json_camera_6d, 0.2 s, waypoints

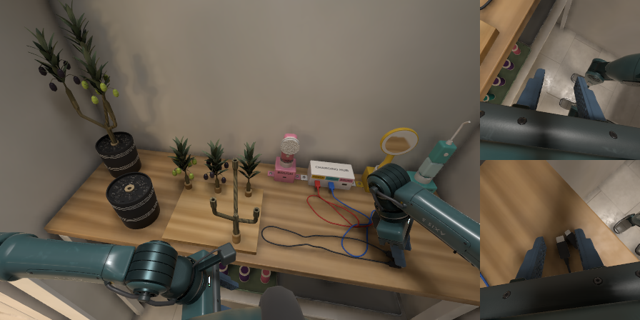R 391 223 564, 39 86 34, -64 52 -57, 42. L -14 280 472, 55 58 60, 11 66 -74, 42. Base. Head 8 42. Camera 579, 0 -74 -67
{"right": {"position": [0.391, 0.223, 0.564], "rotation": [0.665, -0.003, -0.747, -0.638, 0.517, -0.570], "gripper": 0.042}, "left": {"position": [-0.014, 0.280, 0.472], "rotation": [0.830, -0.471, -0.299, 0.109, 0.663, -0.741], "gripper": 0.042}, "base": [0.000, 0.000, 0.000], "head": [0.143, 0.735]}

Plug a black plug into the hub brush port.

{"right": {"position": [0.392, 0.222, 0.564], "rotation": [0.667, -0.003, -0.745, -0.636, 0.519, -0.571], "gripper": 0.042}, "left": {"position": [-0.015, 0.281, 0.472], "rotation": [0.830, -0.471, -0.299, 0.109, 0.663, -0.741], "gripper": 0.042}, "base": [0.000, 0.000, 0.000], "head": [0.143, 0.734]}
